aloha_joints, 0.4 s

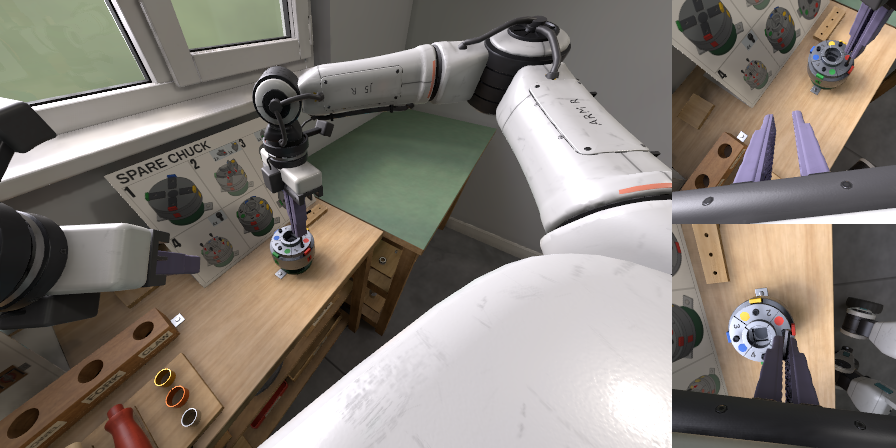R joints 110 39 -106 101 -75 83 146, 460 -167 150, 0 2 -100, -100 -6 0, 5. L joints 85 30 -62 131 -108 99 64, 407 35 242, 47 -27 -84, -50 -87 0, 23. Torso joints 313. Base. Camera 137 -46 504, 58 -40 -71, -56 -83 0
[1.482, 0.518, -1.085, 2.287, -1.888, 1.735, 1.118, 0.18, 1.915, 0.672, -1.858, 1.762, -1.308, 1.442, 2.544, 0.04, 0.313, 0.000, 0.000, 0.000]

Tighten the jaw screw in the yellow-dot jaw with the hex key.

[1.480, 0.518, -1.088, 2.287, -1.891, 1.733, 1.118, 0.18, 1.910, 0.675, -1.818, 1.749, -1.310, 1.482, 2.009, 0.00, 0.315, 0.000, 0.000, 0.000]
